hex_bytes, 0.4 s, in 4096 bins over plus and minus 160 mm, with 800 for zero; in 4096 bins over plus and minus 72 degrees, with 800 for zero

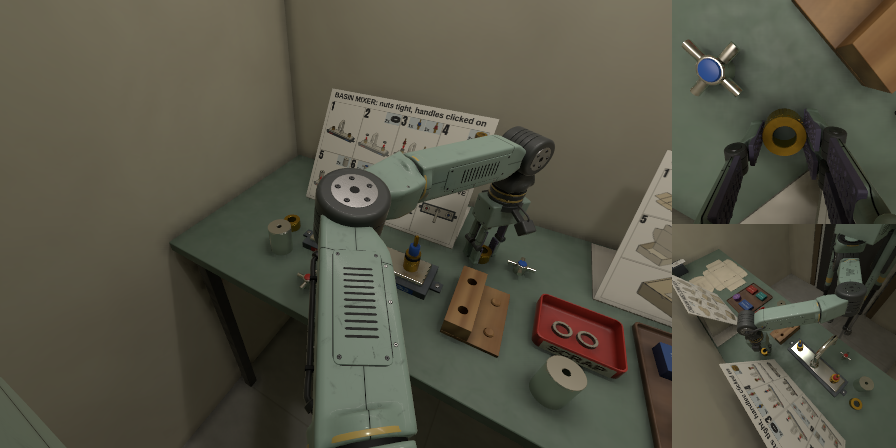R 330 501 511, 0 100 0, -97 0 -24, 39. Base. Head 31 40. Camera 524, 0 64 77, 100 0 0

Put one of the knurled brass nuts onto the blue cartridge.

7FF8156D77FF80174AC9D800800800800800
